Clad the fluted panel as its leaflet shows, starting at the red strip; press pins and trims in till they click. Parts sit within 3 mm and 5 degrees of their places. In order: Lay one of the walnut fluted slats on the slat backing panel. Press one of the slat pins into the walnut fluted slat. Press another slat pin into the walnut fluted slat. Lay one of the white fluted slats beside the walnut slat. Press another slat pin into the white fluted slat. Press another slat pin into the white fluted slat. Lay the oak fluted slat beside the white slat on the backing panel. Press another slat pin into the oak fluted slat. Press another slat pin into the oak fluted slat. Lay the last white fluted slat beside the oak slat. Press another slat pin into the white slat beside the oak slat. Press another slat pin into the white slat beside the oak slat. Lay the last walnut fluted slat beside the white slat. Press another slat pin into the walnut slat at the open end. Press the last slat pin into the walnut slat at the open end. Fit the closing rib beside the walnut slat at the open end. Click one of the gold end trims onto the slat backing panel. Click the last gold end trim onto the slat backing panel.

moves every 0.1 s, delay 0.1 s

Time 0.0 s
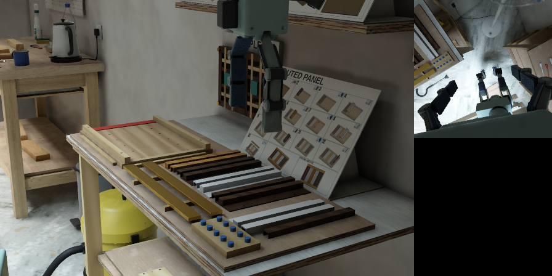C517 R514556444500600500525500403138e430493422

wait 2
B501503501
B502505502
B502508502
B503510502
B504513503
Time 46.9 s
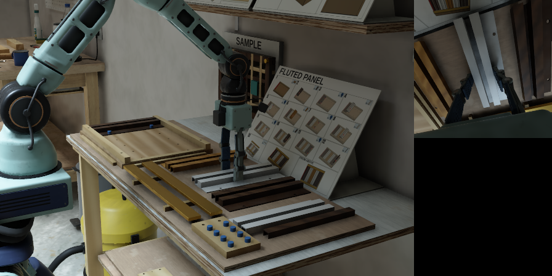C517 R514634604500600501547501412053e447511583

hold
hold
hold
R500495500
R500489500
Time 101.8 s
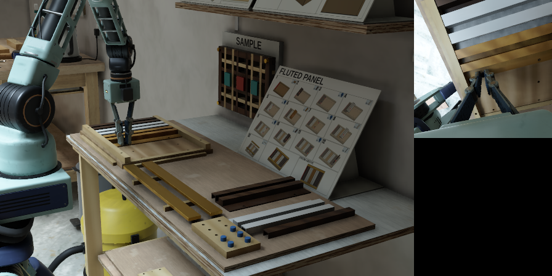C517 R434631667501600501587499550010e422505600

hold
hold
R500498500500500500510
hold
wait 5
R500500500
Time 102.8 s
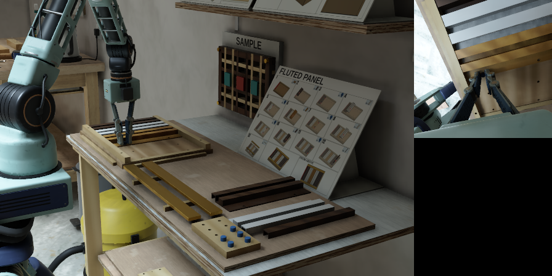C517 R434630667501600501587499550019e422504600

R500496500
R500488499
R505482491
R513479476
R520483462
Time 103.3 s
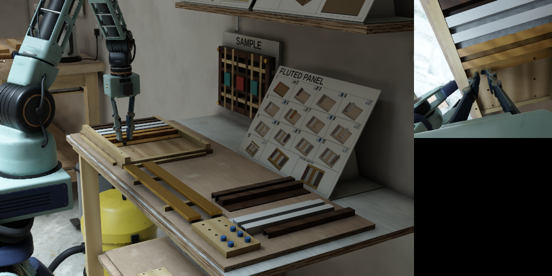C517 R436625664501600501587499550021e420501594

R524490454
R525497452
R525499451
R526500451
R526500451
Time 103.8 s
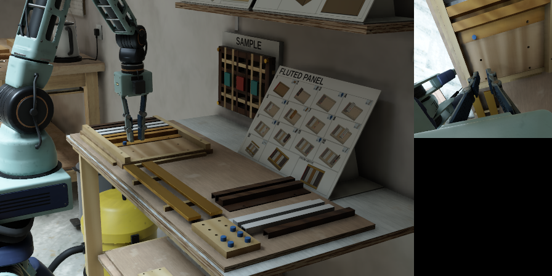C517 R449621639501600501587499550021e416494578

R525500452
R525500451
R525500452
R526500451
R526500452499501500500
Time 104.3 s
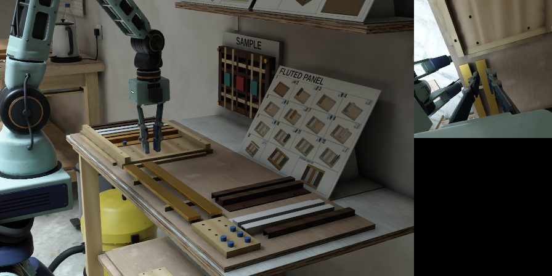C517 R461621615501600501587499550021e413492570

R525500451
R525500451499500500500
R525500452
R526500451
R526500451
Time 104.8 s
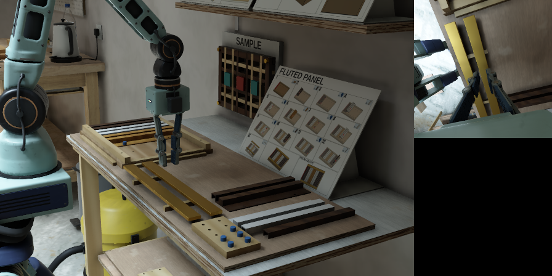C517 R474621589500600501587499549021e414492564

R525500452
R526500451
R526500450
R525500452
R525500451
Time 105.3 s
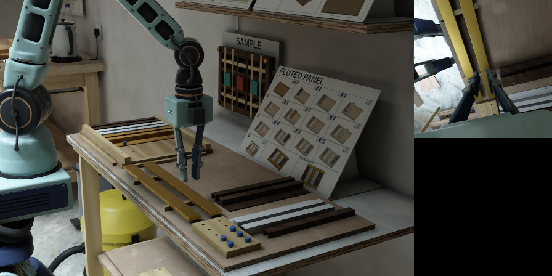C517 R489621560500600501587499549021e423495557

R525500451
R526501452
R526502451
R525505453499500500500
R522510457
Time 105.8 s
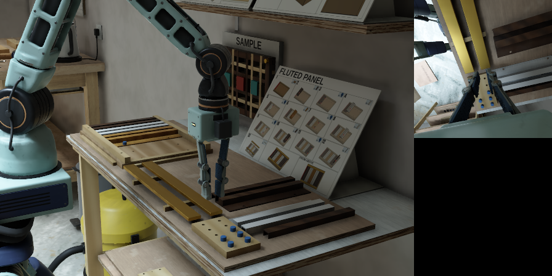C517 R503621533500600501587500549021e436501548

R518515466
R513520475
R507519486
R503514494
R501507499
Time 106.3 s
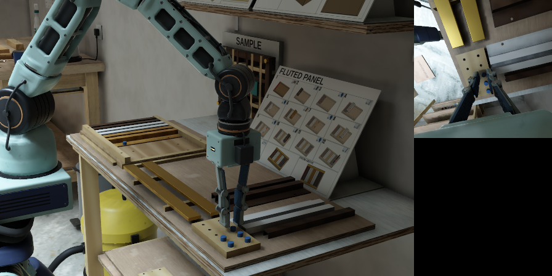C517 R510630519499600501587500549021e445507542

hold
hold
R500500500
R500500500500500500479
hold
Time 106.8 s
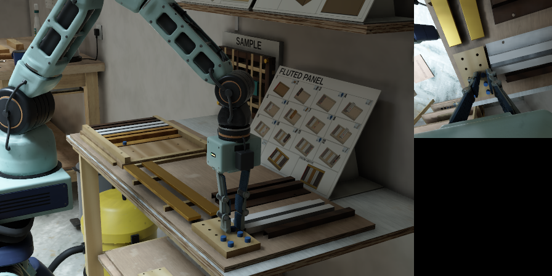C517 R510631519500600500587500549021e445507542

hold
hold
hold
hold
hold
